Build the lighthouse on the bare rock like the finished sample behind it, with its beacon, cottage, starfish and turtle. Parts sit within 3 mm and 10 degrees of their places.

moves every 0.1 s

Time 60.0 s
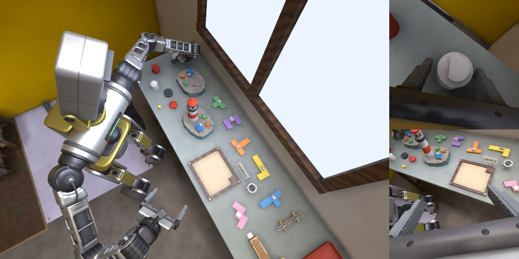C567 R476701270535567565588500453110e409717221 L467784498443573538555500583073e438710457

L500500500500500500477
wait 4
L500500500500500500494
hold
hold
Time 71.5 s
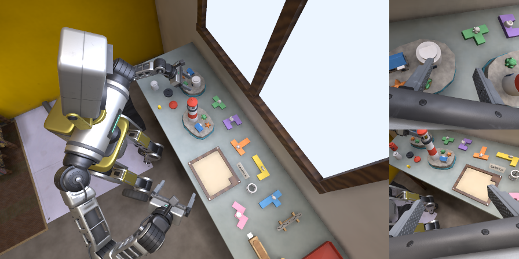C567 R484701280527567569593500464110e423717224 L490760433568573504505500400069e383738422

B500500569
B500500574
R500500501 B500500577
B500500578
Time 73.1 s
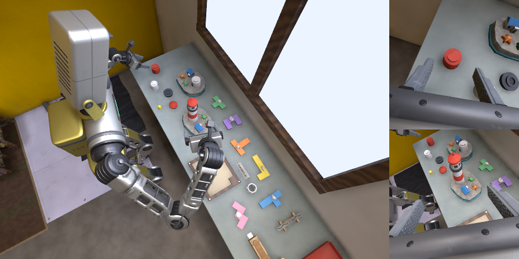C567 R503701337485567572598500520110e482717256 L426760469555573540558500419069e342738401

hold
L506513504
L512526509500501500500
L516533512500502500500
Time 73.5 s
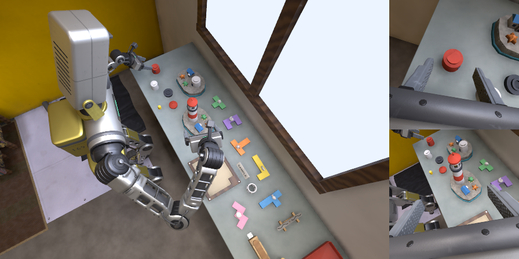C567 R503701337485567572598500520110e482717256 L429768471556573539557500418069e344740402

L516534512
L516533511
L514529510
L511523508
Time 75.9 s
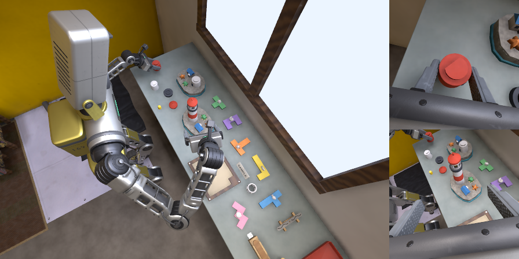C567 R503701337485567572598500520110e482717256 L442773474559573534549500413050e353745412

L537486481500517500500
L538489480500518499500
L538489480500519499500
L537489480500518500500
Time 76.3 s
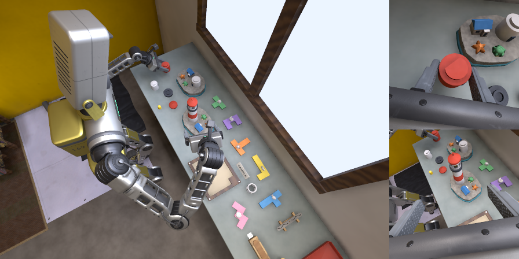C567 R503701337485567572598500520110e482717256 L458767466566573517525500403050e360744423

L537489479500518500500
L537489479500518500500
L536489479500518500500
L536489480500518499500
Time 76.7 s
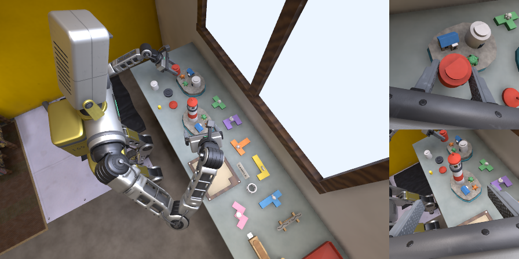C567 R503701337485567572598500520110e482717256 L474763457568573499499501400050e371743435

L535489480500518499500
L529491484500515500500
L521493488500511500500
L511496493
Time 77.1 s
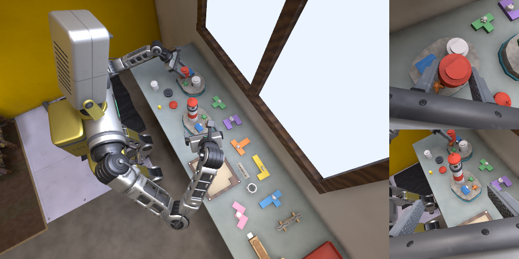C567 R503701337485567572598500520110e482717256 L486759450566573485477501403050e383741442

hold
hold
hold
L513501497499501500500e514503497
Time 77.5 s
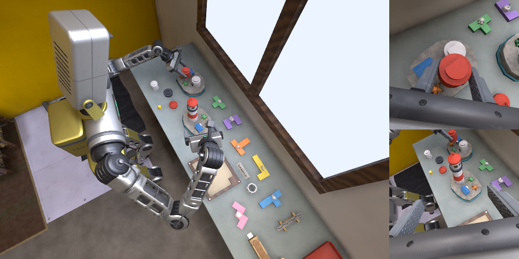C567 R503701337485567572598500520110e482717256 L487759449566573484476501403050e384741442

L527502494
L534503492500500500500
L532504492
L521508495
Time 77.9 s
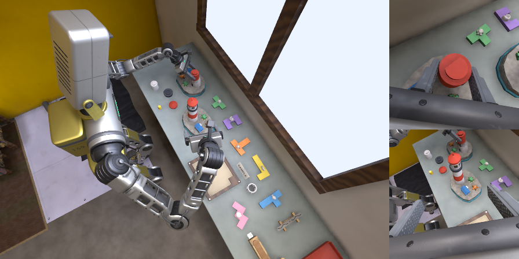C567 R503701337485567572598500520110e482717256 L501761445566573483475500403050e396742440

L508511498
L501510500
L499507500
L500506500
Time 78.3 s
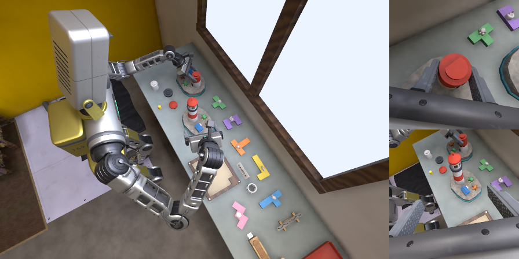C567 R503701337485567572598500520110e482717256 L502765445566573483475500403050e397743439

L500505500
L500503500
hold
hold
L500501500500500500514
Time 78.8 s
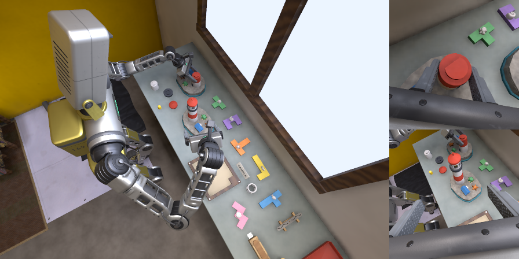C567 R503701337485567572598500520110e482717256 L502766445567573483475500403051e397743439

hold
hold
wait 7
L492488502
L484477505
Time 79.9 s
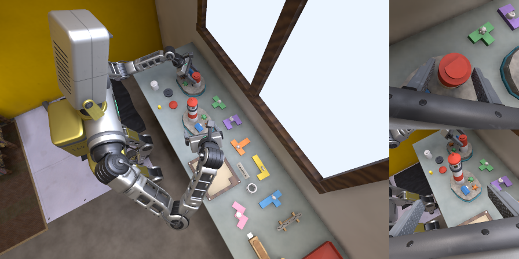C567 R503702337485567572598500520110e482717256 L501764445567573483475500403064e396743440

L481472508500498501500e489495508
L484474510500495501500
L494484512500489501500
L501495513500484501500
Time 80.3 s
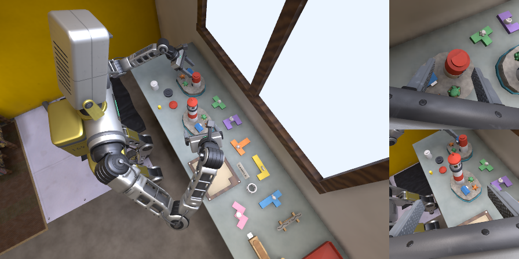C567 R503701337485567573598500520110e482717256 L495754450567573489483500401064e392741442

L497500508500481501500
L486500502500481501500
L478500497500481501500
L476500496500481501500
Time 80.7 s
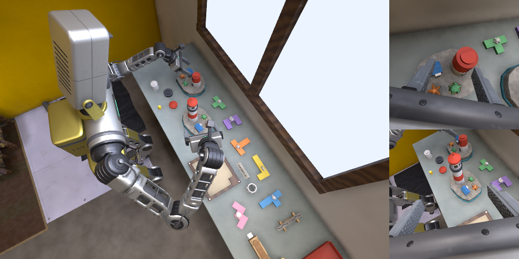C567 R503701337485567572598500520110e482717256 L490754451566574507511500401064e389744438

L476501496500482501500
L476501496500482501500e489511480
L476500495499481501500e490508484
L477499494499481501500e482490514
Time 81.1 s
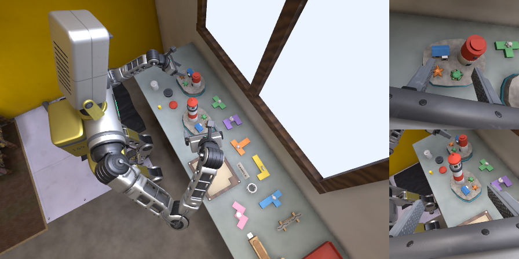C567 R503701337485567572598500520110e482717256 L479754450561575525538500407064e383748430

L479499494500483501500e477464551
L479501494500484501500e484446567
L478502493498483501500e497438564
L476503493498481501500e509441551
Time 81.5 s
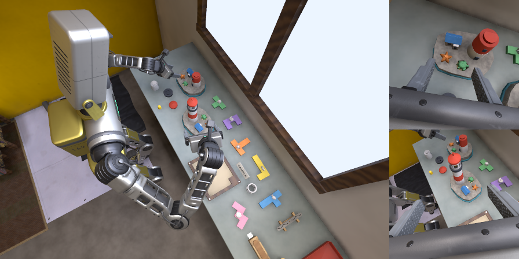C567 R503701337485567572598500520110e482717256 L470754447552576539559500420064e377729454

L475504494498481501500e516452536
L475505495498481501500e519466522
L475506494498481501500e519481511
L477508493499481501500e518493505
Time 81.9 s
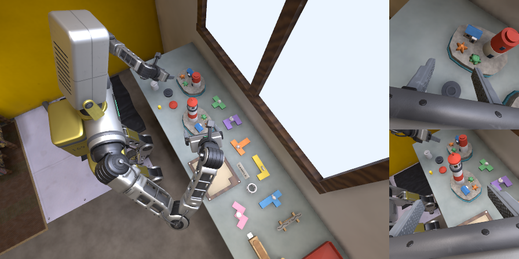C567 R503701337485567572598500520110e482717256 L460756444539577550579499439064e384714465

L478510493499481501500e517502500
L479511493499481501500e515508497
L480513492499481501500e512512495
L480515492498481501500e511512493
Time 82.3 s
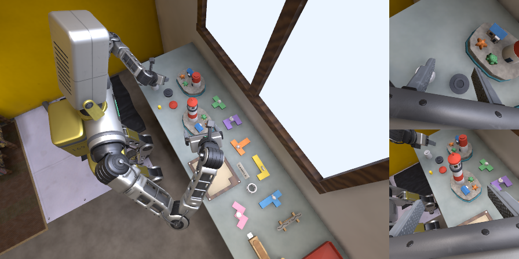C567 R503701337485567572598500520110e482717256 L450760441523578558593500464064e391716464

L481516491498481500500e514505497
L481517491498481500500e524491503
L482517492499481501500e529485505
L482517493499481501500e525488503
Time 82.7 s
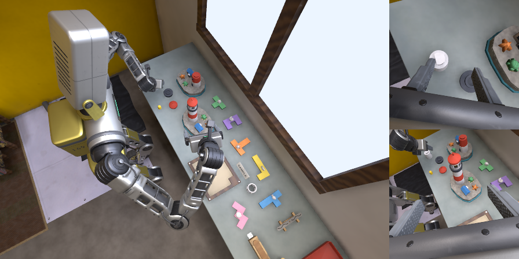C567 R503701337485567572598500520110e482717256 L442767438506579561600499491064e399714464

L484514494499484500500e516495500
L487510495499488500500e509499499
L492506497e504500499
L498502499500498500500
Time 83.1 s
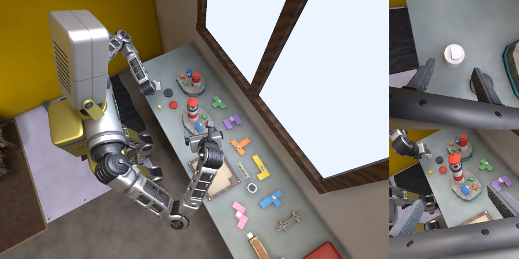C567 R503701337485567572598500520110e482717256 L437772436495580560600500508064e404713464

hold
L500500500
hold
L499507505
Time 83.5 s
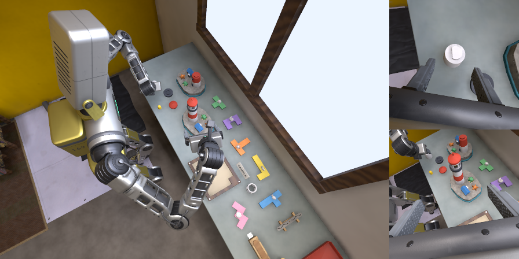C567 R503701337485567572598500520110e482717256 L437772436495580560600499509064e404713464

L499516512499502500500
L499522518
L498524519
L498521516500501500500
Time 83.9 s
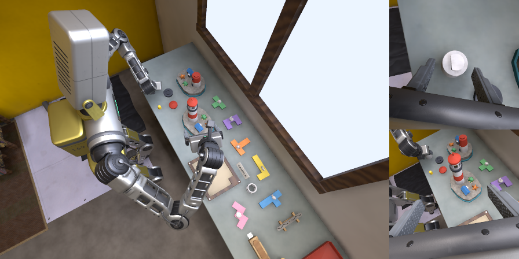C567 R503701337485567572598500520110e482717256 L436781443496580560600500507064e400712465

L499516512
L500509507
L500504502
hold
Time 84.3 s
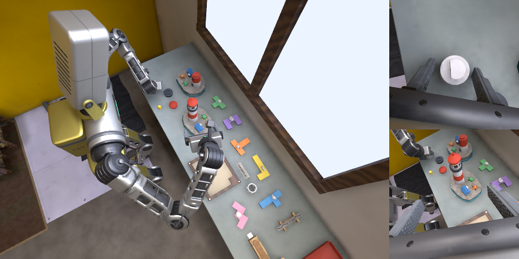C567 R503701337485567572598500520110e482717256 L436785446497580560600500506064e398712465

L500500499500500500476
hold
L500500500
hold
hold
L500500500500500500494
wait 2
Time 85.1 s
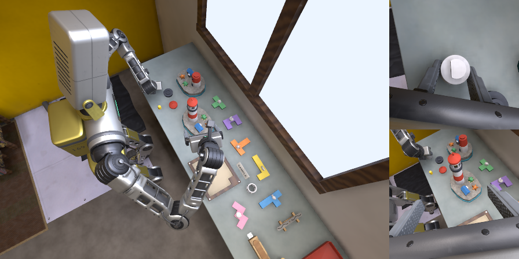C567 R503701337485567572598500520110e482717256 L436785446497580560600500506045e398712465

L500484500
L501470501500502500500
L507468503500508500500
L513475504500515500500
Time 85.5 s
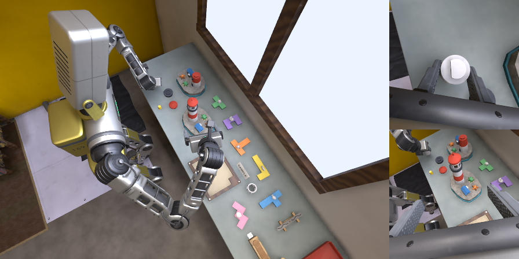C567 R503701337485567573598500520110e482717256 L438774446501580560600500498045e396708467

L516484505500519500500
L517491505501520500500
L517494505501519500500
L517494504500519500500
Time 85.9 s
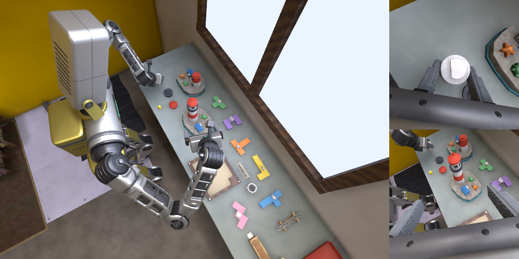C567 R503701337485567572598500520110e482717256 L445770448518580558595500470045e393703469

L517493504500520500500
L516494504500520500500
L516494504500519500500
L516494504500519500500
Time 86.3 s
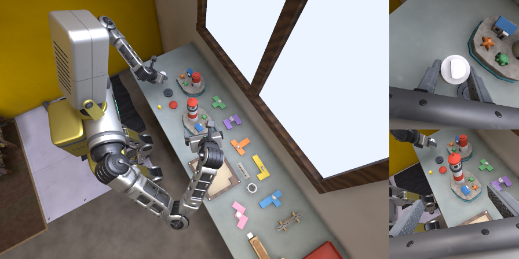C567 R503701337485567572598500520110e482717256 L452767450534580550583500444045e388698470

L516494503500520500500
L516494503500520499500
L516493504499519499500
L515493504500519500500
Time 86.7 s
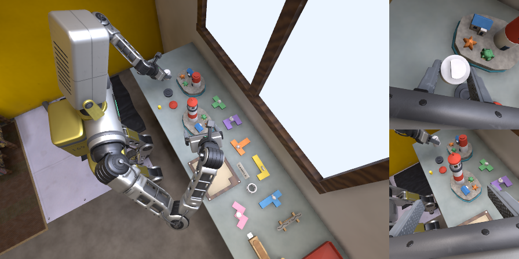C567 R503701337485567572598500520110e482717256 L459765451547580538563500423045e382693471

L515493503500519500500
L516494502500520500500
L515494502500520500500
L515494502500520500500
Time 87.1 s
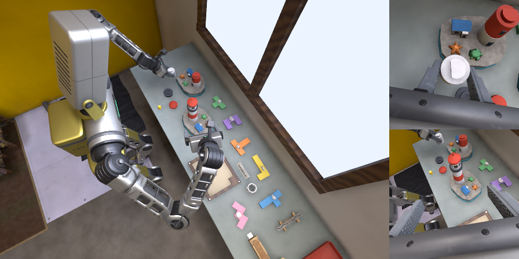C567 R503701337485567572598500520110e482717256 L466762452555580523538500408045e377689471

L514494503500519500500
L514494503500519500500
L514494502500520500500
L514494502500520500500
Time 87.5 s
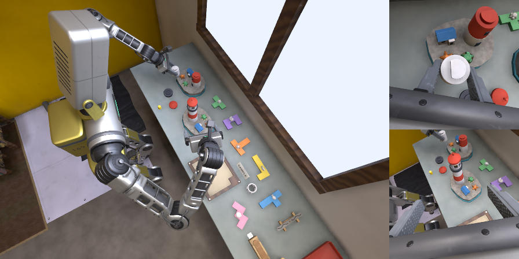C567 R503701337485567572598500520110e482717256 L472760453560580506510500401045e376687471

L514494502500520500500
L513494502500520500500
L513493502500520500500e509496503
L513493502500520500500e511497502
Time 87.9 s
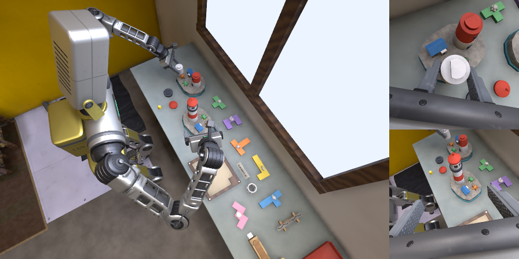C567 R503701337485567572598500520110e482717256 L478757454559580488481499402045e378687471

L513493502500520499500
L512495502500520500500
L513494502501520500500
L512494502501520500500
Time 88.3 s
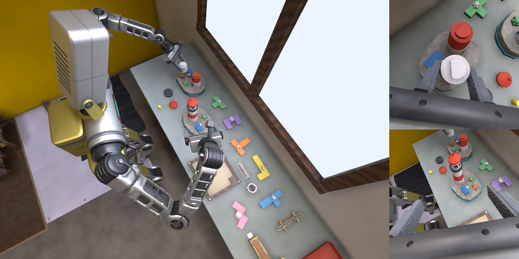C567 R503701337485567572598500520110e482717256 L483755455553580472454500411045e385687472

L512494502500520500500
L512494502500520500500
L512494502500519500500
L511494503500519499500
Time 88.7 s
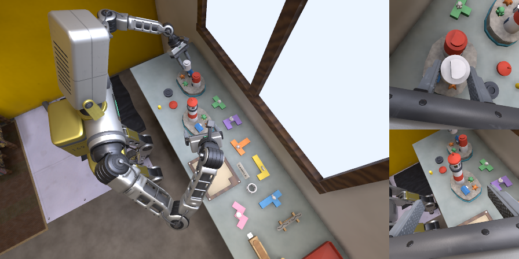C567 R503701337485567572598500520110e482717256 L488752456543580458431499428045e394690472

L511494503500520499500
L511494503500520500500
L511494503500519500500
L510494504501518500500
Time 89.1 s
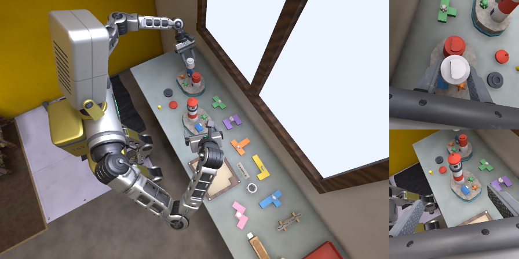C567 R503701337485567572598500520110e482717256 L493750458530580447413499451045e406692470

L508496503501514500500
L506497502500509500500
L503499501500504500500
hold
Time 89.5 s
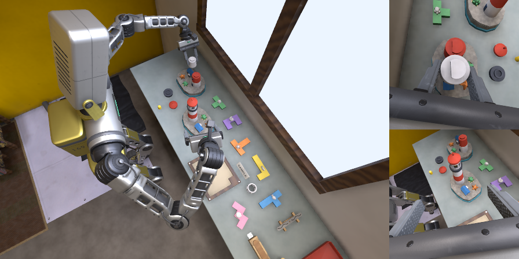C567 R503701337485567572598500520110e482717256 L495749458523580445408500461045e414692467

hold
L504501488500501500500
L510502475
L514503468e509500497
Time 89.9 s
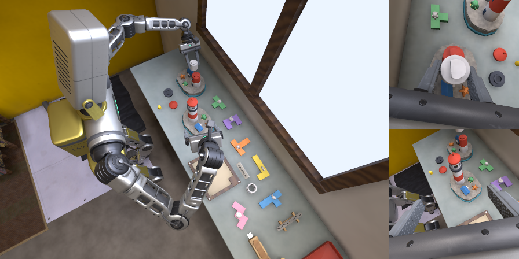C567 R503701337485567572598500520110e482717256 L498749452522580444407500462045e415693467

L513505469500501500500e510498497
L508508480e507502497
L503511492
L500510499
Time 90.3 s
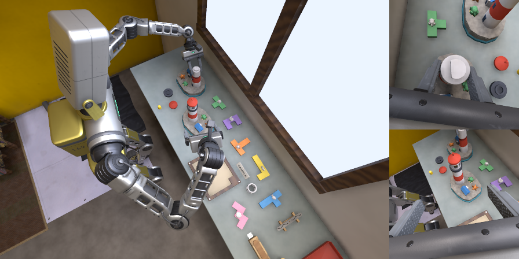C567 R503701337485567572598500520110e482716256 L501753445522580444407500463045e418693466

L500508500
L500505500
L500504500
L500503500
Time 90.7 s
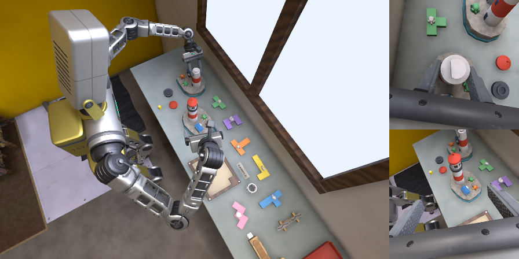C567 R503701337485567572598500520110e482717256 L501755444522580444407500463045e419695465

hold
hold
L500501500500500500514
hold
hold
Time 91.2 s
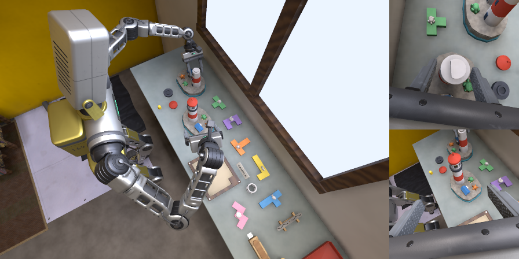C567 R503701337485567572598500520110e482717256 L501756445522580444407500463059e419695465

hold
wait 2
L496488509
L492476517500499501516
L488471519501498502500
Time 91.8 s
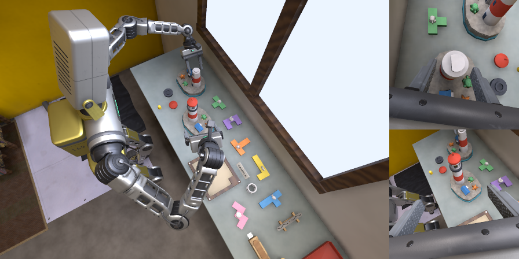C567 R503701337485567572598500520110e482717256 L499751448522580444407499462073e417693466

L484475514501495504500
L480485503502491508500
L477495492502487511500
L475500487503485512500
